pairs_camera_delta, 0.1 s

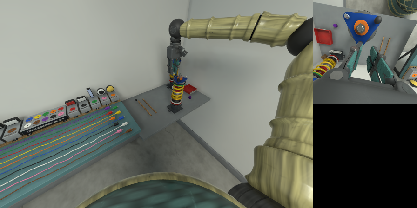R 109 -228 707, 0 73 68, -89 31 -33, 24. Base. Camera 1343, 0 -74 -67

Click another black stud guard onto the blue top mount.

position x=+0 y=+7 z=+7 rotation rx=-0.5 ry=+0.1 rz=+0.0 | base forward=+0 left=+0 turn_left=+0.0
